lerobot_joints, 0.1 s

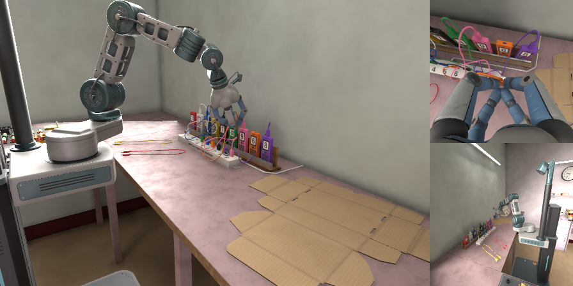R joints -39 87 18 103 -31 41 100, 580 -127 179, 44 9 -89, -49 -81 -32, 6, tips 0 -16 155, 16 0 156, 0 8 152, -8 0 152. Torso joints 574. Base. Camera -42 -921 416, 54 79 -30, 83 -56 1
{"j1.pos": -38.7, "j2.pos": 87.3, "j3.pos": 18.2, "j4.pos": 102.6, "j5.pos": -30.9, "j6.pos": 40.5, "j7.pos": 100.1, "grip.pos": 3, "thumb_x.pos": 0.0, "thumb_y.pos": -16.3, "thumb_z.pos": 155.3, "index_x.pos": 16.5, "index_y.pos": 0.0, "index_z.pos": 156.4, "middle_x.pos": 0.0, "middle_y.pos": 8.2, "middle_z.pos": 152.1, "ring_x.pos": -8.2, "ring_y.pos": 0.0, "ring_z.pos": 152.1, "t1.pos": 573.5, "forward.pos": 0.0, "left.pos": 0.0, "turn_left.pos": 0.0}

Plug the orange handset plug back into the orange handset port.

{"j1.pos": -43.6, "j2.pos": 89.8, "j3.pos": 20.7, "j4.pos": 103.4, "j5.pos": -30.5, "j6.pos": 28.3, "j7.pos": 105.3, "grip.pos": 0, "thumb_x.pos": 0.0, "thumb_y.pos": 10.8, "thumb_z.pos": 137.2, "index_x.pos": -27.2, "index_y.pos": 1.0, "index_z.pos": 119.5, "middle_x.pos": 0.0, "middle_y.pos": -24.4, "middle_z.pos": 123.3, "ring_x.pos": 24.5, "ring_y.pos": 0.0, "ring_z.pos": 123.3, "t1.pos": 572.4, "forward.pos": 0.0, "left.pos": 0.0, "turn_left.pos": 0.0}
